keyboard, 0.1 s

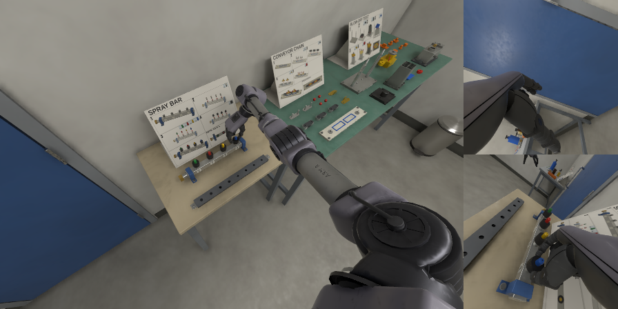R 16 715 575, 1 100 0, -88 1 -47, 17, tips 15 24 124, 22 68 126, 5 44 74, -11 40 66, -27 38 60. L -500 725 -164, -66 72 -18, 66 45 -61, 96, tips 15 12 123, 26 -105 124, 5 -106 125, -16 -106 122, -40 -102 103. Base. Head -53 56. Camera 1654, 0 83 56, 100 0 0

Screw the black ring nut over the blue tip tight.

R> d1 e6 x17 thumb 1 11 -3 index -1 -11 -4 middle 0 0 -2 ring 0 0 -2 little 0 0 -1
